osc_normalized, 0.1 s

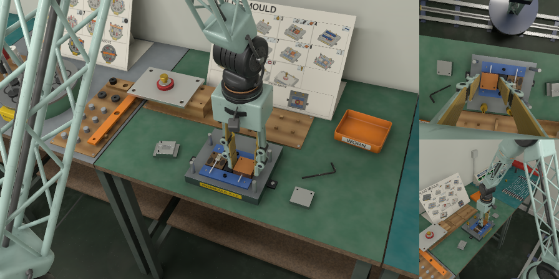R 596 -159 844, 0 0 -100, -1 100 0, 59. Base. Camera -55 -458 1672, 60 36 -72, 44 -90 -9

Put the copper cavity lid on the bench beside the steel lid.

[0.000, 0.000, 0.000, -0.010, -0.006, 0.000, 0.57, 0.000, 0.000, 0.000]
